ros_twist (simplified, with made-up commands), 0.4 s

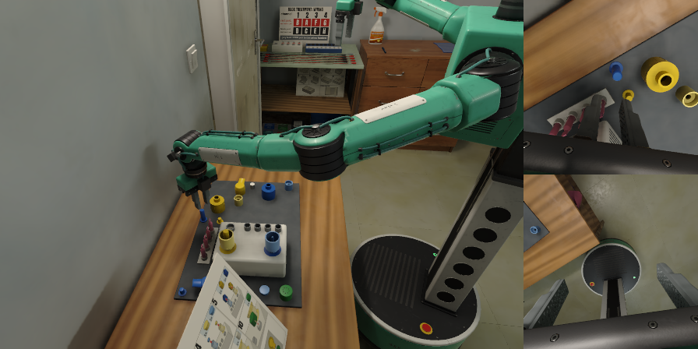R 495 -80 475, 0 0 -100, 0 -100 0, 110. L 708 531 109, -1 0 -100, -29 -96 1, 23. Base. Camera 197 1049 764, 39 -68 -62, -88 -48 -2

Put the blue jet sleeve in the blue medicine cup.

right_twist: {linear: {x: -0.001, y: 0.000, z: 0.000}, angular: {x: 0.00, y: 0.00, z: 0.00}}
right_gripper: {position: 0.110}
left_twist: {linear: {x: 0.041, y: -0.023, z: -0.023}, angular: {x: 0.00, y: 0.00, z: 0.00}}
left_gripper: {position: 0.023}
cmd_vel: {linear: {x: 0.000, y: 0.000}, angular: {z: 0.000}}
